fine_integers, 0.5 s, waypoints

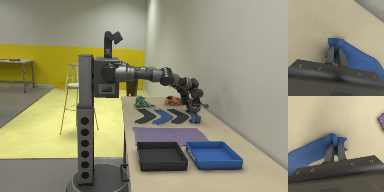R 697 -220 834, 0 0 -100, -59 -81 0, 12. L 757 60 837, 42 14 -90, 31 -95 0, 12. Base. Camera 57 -1819 1385, 15 96 -22, 99 -14 5
69728,-22022,83435,-29891,9656,8,1244,75652,6030,83738,-29566,-4724,-6866,1241,0,0,0

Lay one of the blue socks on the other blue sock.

69530,-21994,84435,-29816,9750,-39,642,75652,6030,84738,-29603,-4719,-6817,640,0,0,0
